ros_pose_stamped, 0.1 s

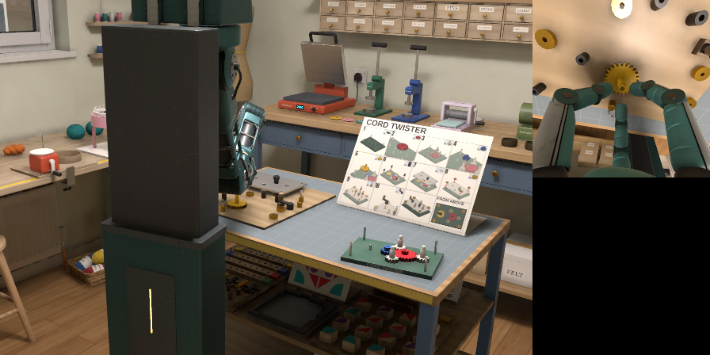R 509 141 75, 0 0 -100, -47 -88 0, 27, tips 0 -22 152, 19 11 153, -19 11 152. Base. Camera -1104 -643 651, 88 37 -29, 40 -92 2
pose: {position: {x: 0.5089, y: 0.1415, z: 0.0753}, orientation: {x: 0.971, y: -0.240, z: 0.002, w: 0.002}}
gripper: {position: 0.0270}
thumb: {thumb_x: 0.0000, thumb_y: -0.0217, thumb_z: 0.1523}
index: {index_x: 0.0187, index_y: 0.0108, index_z: 0.1526}
middle: {middle_x: -0.0192, middle_y: 0.0111, middle_z: 0.1524}
base: {forward: 0.0000, left: 0.0000, turn_left: 0.000}

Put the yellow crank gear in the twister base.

pose: {position: {x: 0.5090, y: 0.1405, z: 0.0682}, orientation: {x: 0.971, y: -0.241, z: 0.002, w: 0.001}}
gripper: {position: 0.0234}
thumb: {thumb_x: 0.0000, thumb_y: -0.0187, thumb_z: 0.1523}
index: {index_x: 0.0157, index_y: 0.0088, index_z: 0.1526}
middle: {middle_x: -0.0172, middle_y: 0.0101, middle_z: 0.1524}
base: {forward: -0.0001, left: 0.0000, turn_left: 0.000}
